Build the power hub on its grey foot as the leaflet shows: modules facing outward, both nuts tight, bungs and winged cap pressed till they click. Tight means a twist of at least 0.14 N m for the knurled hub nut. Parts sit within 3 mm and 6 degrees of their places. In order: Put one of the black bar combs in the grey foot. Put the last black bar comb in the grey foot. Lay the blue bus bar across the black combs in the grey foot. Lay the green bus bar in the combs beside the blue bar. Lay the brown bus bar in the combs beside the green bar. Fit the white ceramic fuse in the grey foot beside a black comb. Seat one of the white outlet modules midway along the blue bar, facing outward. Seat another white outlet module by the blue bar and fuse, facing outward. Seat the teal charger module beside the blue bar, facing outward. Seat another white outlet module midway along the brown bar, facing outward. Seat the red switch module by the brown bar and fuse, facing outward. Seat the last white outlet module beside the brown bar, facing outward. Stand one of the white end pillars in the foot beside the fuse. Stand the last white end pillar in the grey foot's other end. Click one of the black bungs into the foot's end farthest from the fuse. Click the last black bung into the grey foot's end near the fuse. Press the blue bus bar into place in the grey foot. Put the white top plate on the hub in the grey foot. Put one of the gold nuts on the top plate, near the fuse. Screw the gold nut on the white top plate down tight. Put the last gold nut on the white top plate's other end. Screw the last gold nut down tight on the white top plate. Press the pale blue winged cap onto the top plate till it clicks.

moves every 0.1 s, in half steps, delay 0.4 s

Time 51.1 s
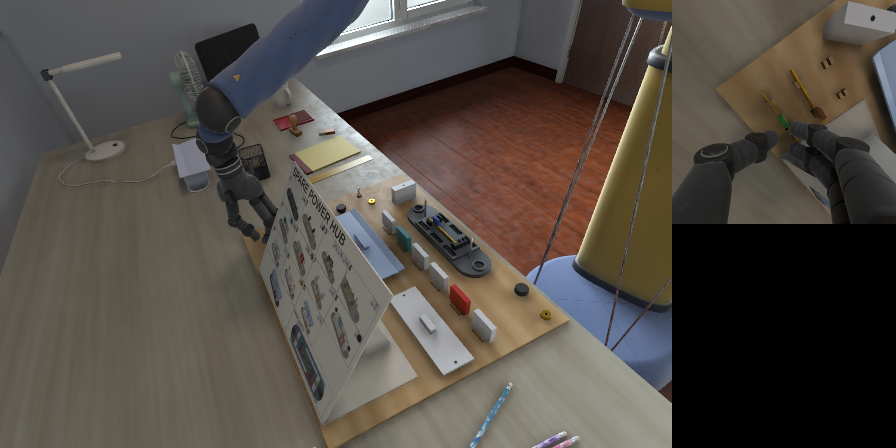C540 R428658430515598490596483478013t500481676i515517678m485517678e519528470

R513522508
R511528508
R511524502500502500500
R510512500
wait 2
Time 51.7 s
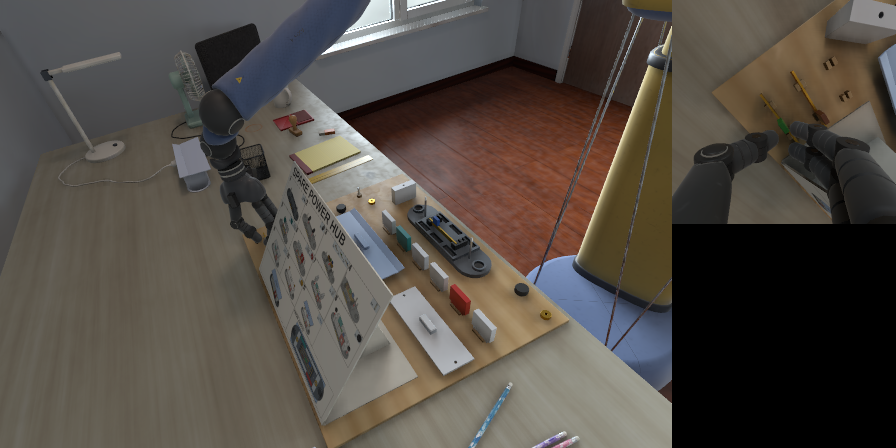C540 R429663431514598489596484477013t500481676i515517678m485517678e520531470

R509494505
hold
hold
hold
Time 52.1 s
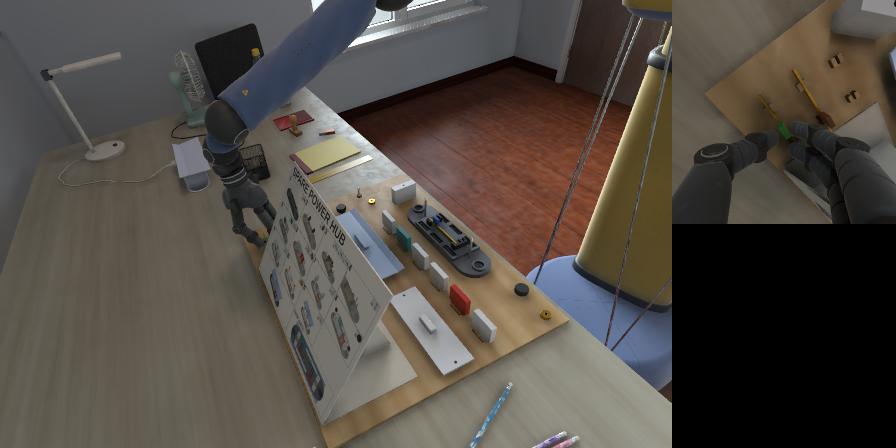C540 R429665431514598489596483476013t500481676i515517678m485517678e521534468

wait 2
R513492506
hold
R513492506
hold
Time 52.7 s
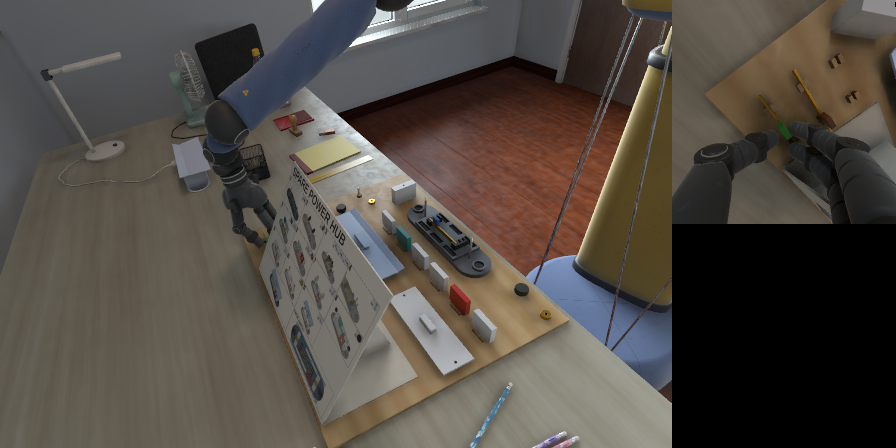C540 R429665431514598489596484476013t500481676i515517678m485517678e522534468

hold
hold
Rt500504501i500495500m500494500
hold
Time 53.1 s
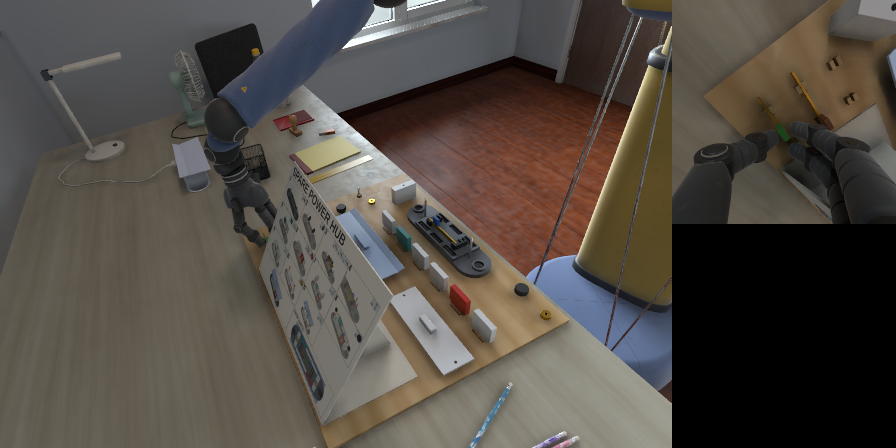C540 R429665432514598489596484476013t500481676i515517678m485517678e520533470

R509494503t500505500i500495500m500494500
Rt500506500i500495500m500494500
Rt500506500i500495500
Rt500502499i500498499m500498499
Rt500506496i500494497m500495497
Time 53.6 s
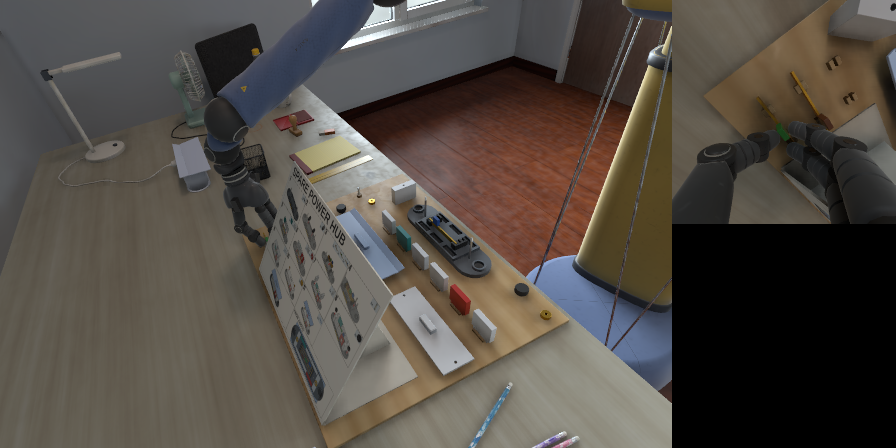C540 R429665431514598489596484476005t500485677i515513678m485512679e520533470

Rt500511494i500490495m500492496
R511486502t500513494i500488495m500492496
R511472502i500488495m500493497
R514458510i500487495
